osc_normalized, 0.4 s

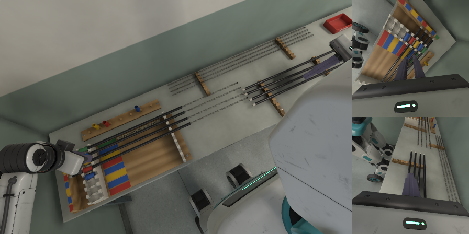R 339 -499 95, 15 75 -64, 99 -11 10, 0. L 479 404 169, 20 -2 -98, 76 63 14, 19. Base. Camera 201 147 775, 37 -13 -92, -50 -86 -8

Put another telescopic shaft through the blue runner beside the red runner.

[-0.022, -0.088, -0.052, -0.001, -0.006, 0.001, 0.73, 0.000, 0.000, 0.000, 0.000, 0.000, 0.000, 0.70, 0.000, 0.000, 0.000]
